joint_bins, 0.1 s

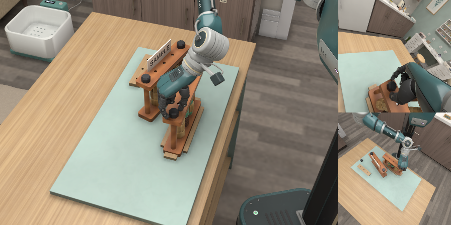R joints 94 42 -108 123 46 -70 87, 497 -55 193, 0 0 -100, 100 10 0, 18, tips 7 23 125, 23 67 126, 7 45 69, -10 42 61, -22 41 56. Torso joints 759. Base. Camera 671 771 1064, -13 -68 -72, -98 20 0

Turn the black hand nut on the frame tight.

128 128 128 128 128 128 128 18 129 129 128 128 127 128 128 128 128 128 128 128 128 128 128 128 128 128 128
